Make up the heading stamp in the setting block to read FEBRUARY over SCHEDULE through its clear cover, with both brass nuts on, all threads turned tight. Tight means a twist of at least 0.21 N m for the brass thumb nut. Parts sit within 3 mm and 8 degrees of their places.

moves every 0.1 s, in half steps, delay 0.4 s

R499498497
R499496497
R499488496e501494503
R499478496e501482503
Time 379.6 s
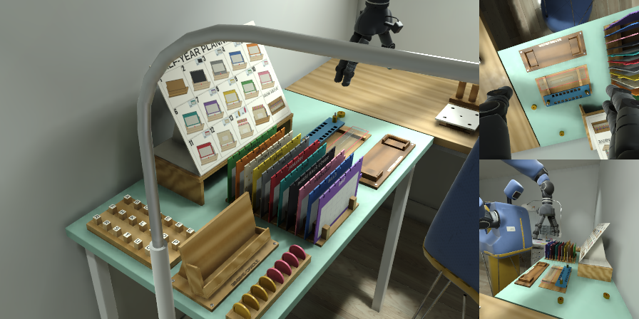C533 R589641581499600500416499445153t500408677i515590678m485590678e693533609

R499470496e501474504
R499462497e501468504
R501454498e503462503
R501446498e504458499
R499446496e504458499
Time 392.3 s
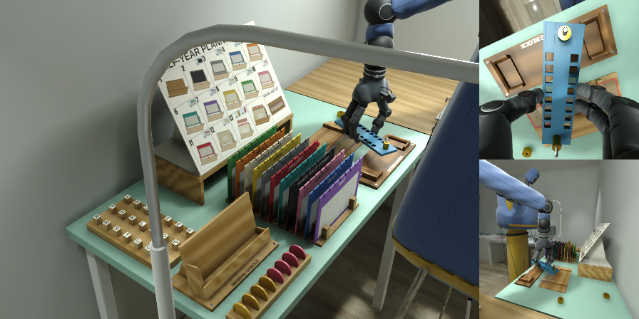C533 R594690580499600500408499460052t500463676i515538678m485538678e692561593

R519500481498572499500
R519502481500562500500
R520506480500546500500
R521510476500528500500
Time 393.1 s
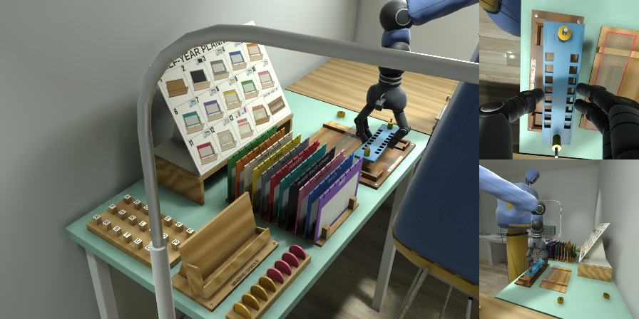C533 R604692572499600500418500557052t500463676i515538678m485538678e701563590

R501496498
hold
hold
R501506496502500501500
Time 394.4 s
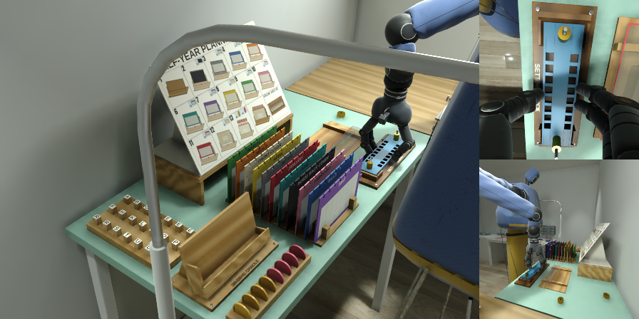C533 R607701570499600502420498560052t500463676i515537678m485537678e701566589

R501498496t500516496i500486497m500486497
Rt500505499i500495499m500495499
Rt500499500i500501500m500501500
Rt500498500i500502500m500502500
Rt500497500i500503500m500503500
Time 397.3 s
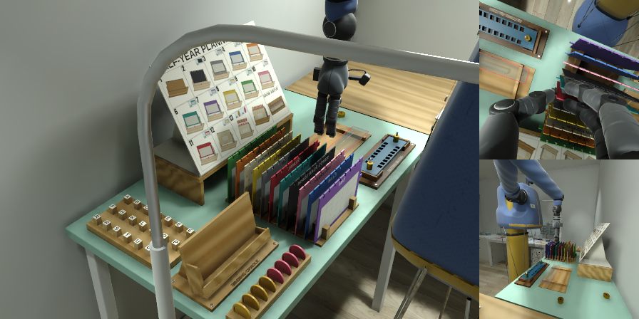C533 R555660535499600500473499404014t500482675i515518677m485518677e635546601

R409498435501418503500e391496461
R407498435501416503500e393494455
R406496436499416502500e401490451
R406498436499416502500
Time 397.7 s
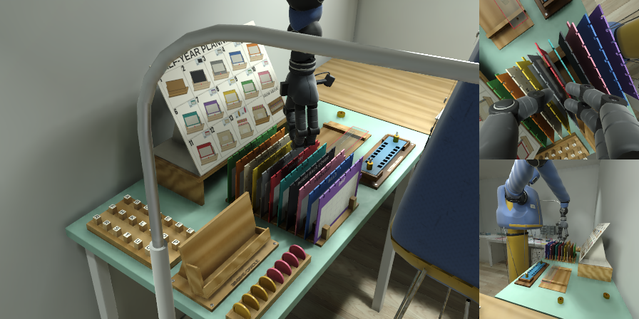C533 R534660521500600499538499407020t500478676i515520677m485520677e605544595

R409502435499414502500
R410508436501416503500
R412522438501416503500
R415534442499416502500e419508437
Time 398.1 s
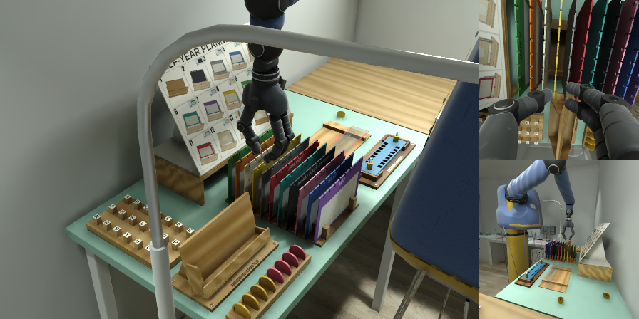C533 R510660506500600499590499456020t500478676i515521678m485521678e573541581

R423548447499416502500e425512437
R433560455501418504500e436524443
R448570462501422504500e449532454
R461572473499432504500e460534462
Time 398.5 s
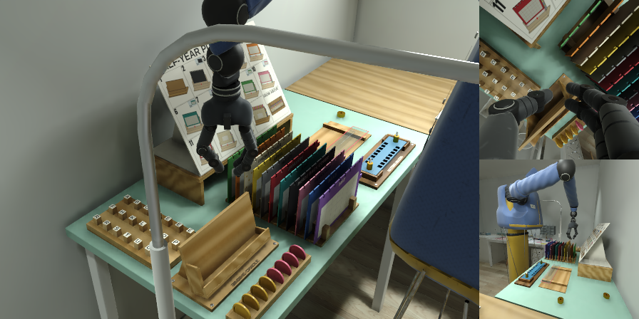C533 R490664492501600500598499521020t500478676i515521678m485521678e552541566

R471564479499444502500
R480552484501456503500
R487536489501468503500
R493524491499480502500
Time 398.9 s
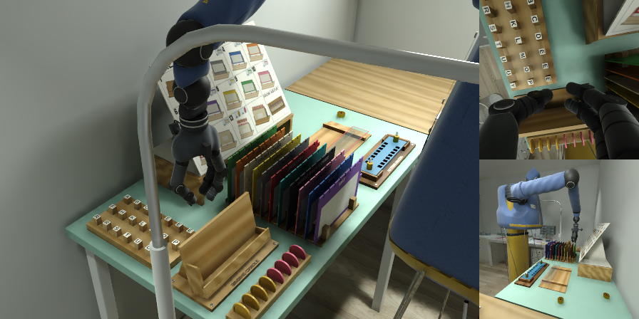C533 R477676483500600500573500569020t500478676i515521678m485521678e542545556

R498512495499490502500
hold
hold
R501514498
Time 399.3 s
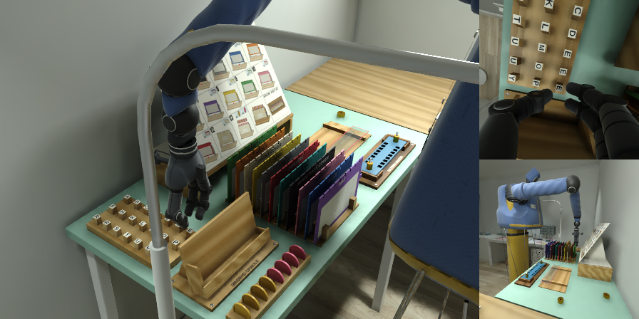C533 R471688480500600500544500590020t500478676i515521678m485521678e535549549

R501530496
R501530496
R501524496t500504500i500495500m500496500
R501514496t500505500
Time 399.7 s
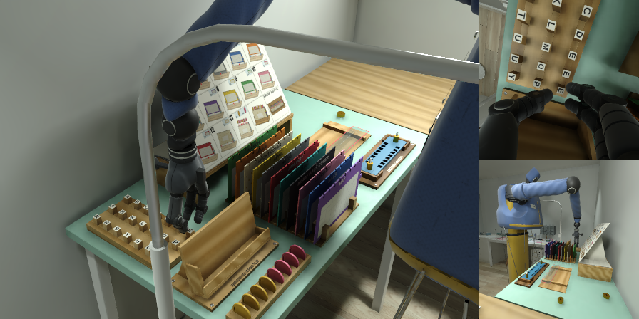C533 R471690479499600500540500592020t500478676i515521678m485521678e535550549

R501504496i500494500m500495500
R501500498t500505500i500496500m500495500
R501498498t500502499i500498499m500499499
R501486498t500505498i500496498m500497499
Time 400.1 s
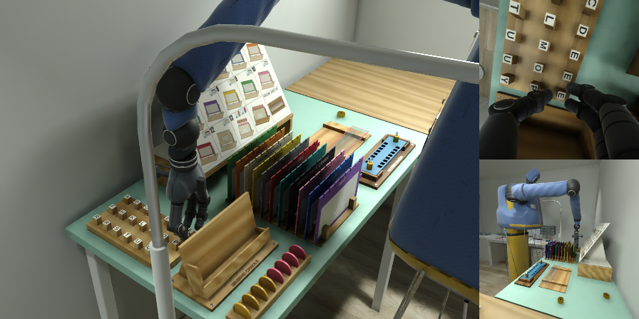C533 R471697479499600500540500592019t500478676i515520678m485520678e534555548

R501470498500504500500t500503499
R504454499500514500500
R509444503500528500500m500497499
R524426515499548497500i500499500m500496499
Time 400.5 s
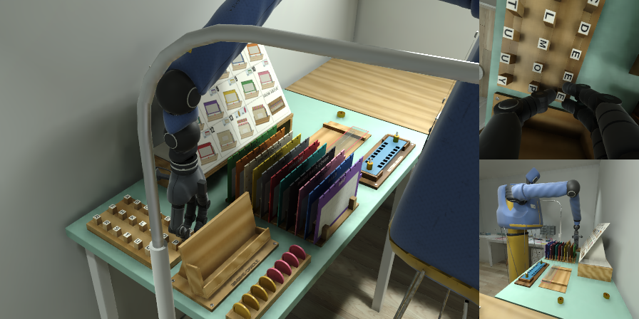C533 R471697479499600500540500592009t500484676i515514678m485516678e534555548

R542410526499566497500t500503499
R559404536499576497500i500499500e563458561
R572410543499580497500
R579418552499582497500i500498500
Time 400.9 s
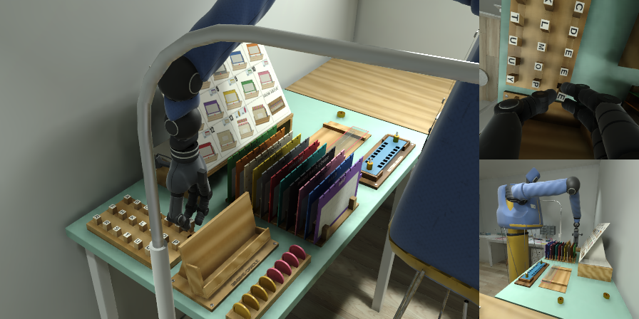C533 R473687480499600500554501584006t500485676i515512677m485515678e539549554

R589432555499582497500e592472569
R594446559499580497500m500496499e595444560
R597458560497580497500e604452559
R601476562497582497500e615486565
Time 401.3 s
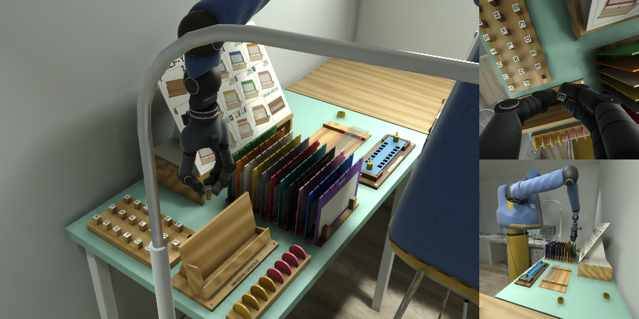C533 R487666489499600498592502539006t500485676i515512677m485515678e556541569

R605494568499582497500e621510565
R607500568499580497500e630518564
R605500568499580497500e635518557
R604500565499580497500e636518547
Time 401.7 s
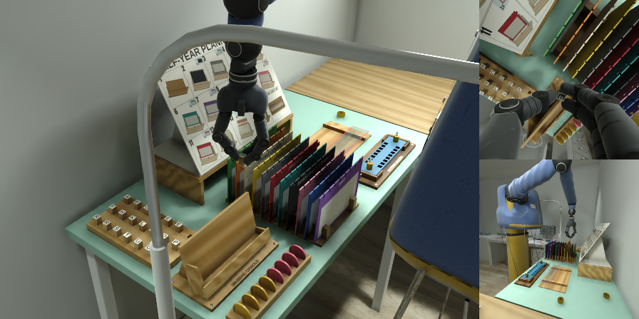C533 R505656501498600498599502486006t500485676i515511677m485515678e573532579

R605498563498580499500e644514537
R605498563500580500500e649514530
R604500565501580498500e649518522
R603504567501580498500e651518512
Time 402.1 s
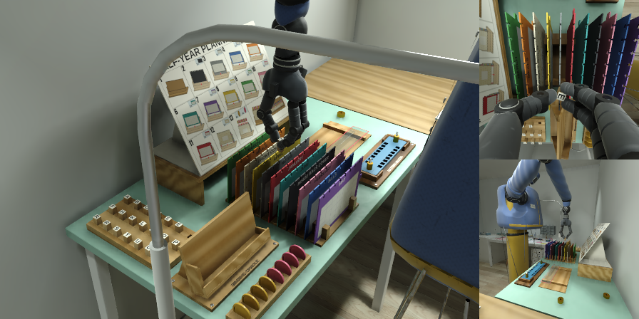C533 R528656517496600497572501430005t500485676i515511677m485515678e601535593

R602510564500580500500e654524502
R600522564500580500500e653534495
R599534561501580498500e646542489
R597542560501580498500e639544480
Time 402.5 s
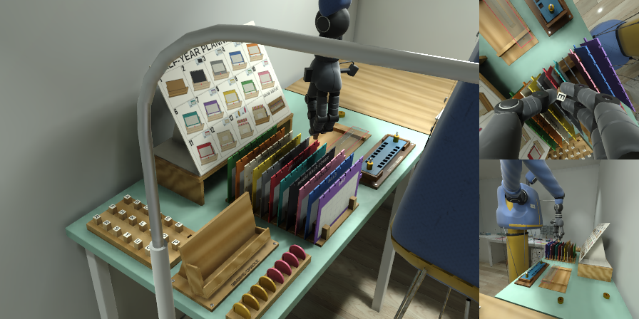C533 R552656533494600499517500401005t500485676i515511677m485515678e634538600

R594548559503580499500e630544475
R594550559503582499500e624538468
R592550557503580499500
R592550558503578499500
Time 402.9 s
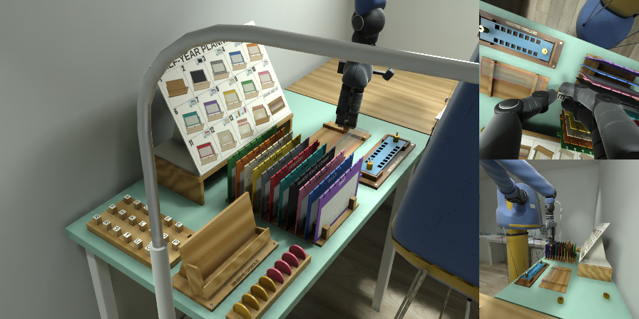C533 R575661548494600502456499410005t500485676i515511677m485515678e668545599

R592550558503578499500
R583544553504572499500
R573538545504562499500
R554534534502552501500
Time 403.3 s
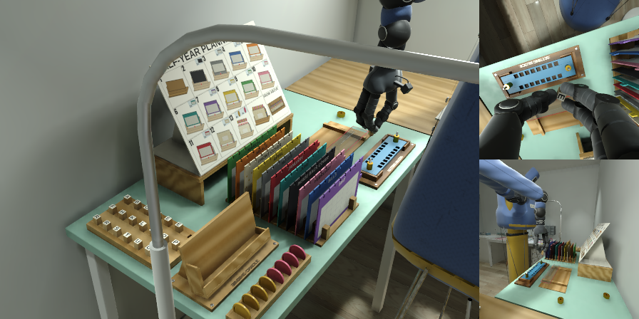C533 R596673562496600505412499453005t500485676i515511677m485515678e695553592

R535534521502542501500
R519530511503530499500
R508522503503520499500
R501510498
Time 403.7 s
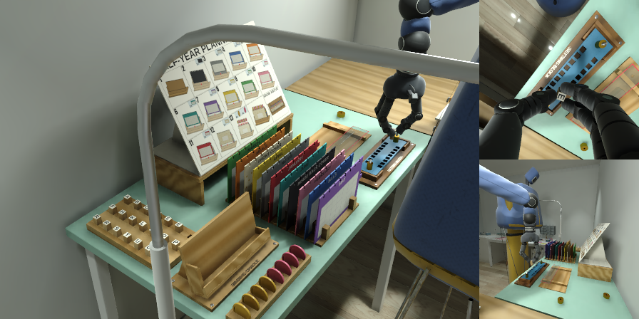C533 R615684575500600507400499506005t500485676i515511677m485515678e714560583

R499500496500502500500
hold
hold
R501500496498498499500
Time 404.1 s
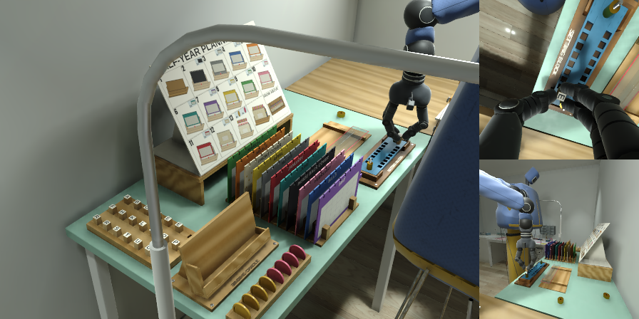C533 R620691579502600508405499532005t500485676i515511677m485515678e716562582

R499504497
R499506497499498497500
R501506496
R501506496
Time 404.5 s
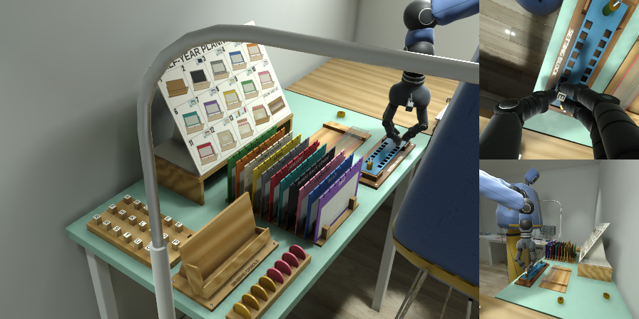C533 R620691578502600507405499532005t500485676i515511677m485515678e716562582

R501504498
R499504497
R499506496
hold
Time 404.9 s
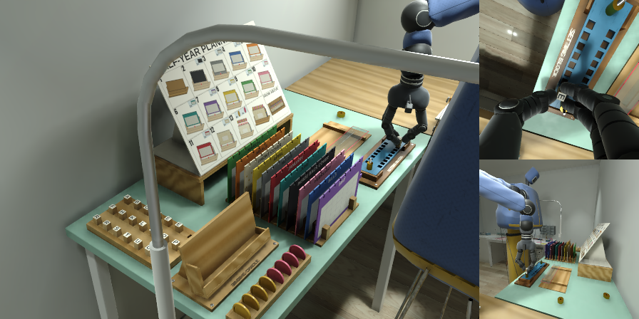C533 R620693578503600506405501531005t500485676i515511677m485515678e715562583

hold
Ri500498499m500495498
hold
Rm500496499
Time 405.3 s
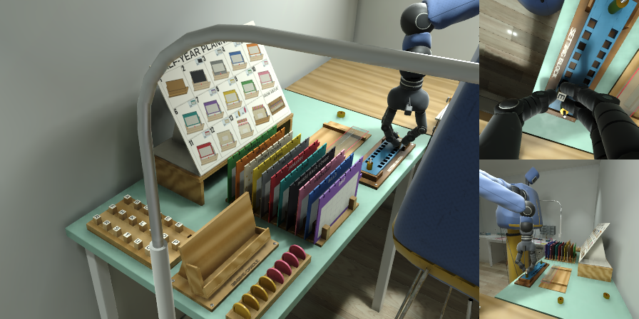C533 R620695578503600506405501531005t500485676i515511677m485515678e714562583

Rt500501500i500499500m500499500
Rt500499500i500501500m500501500
Rt500498500i500503500m500502500
Rt500496500i500504500m500504500
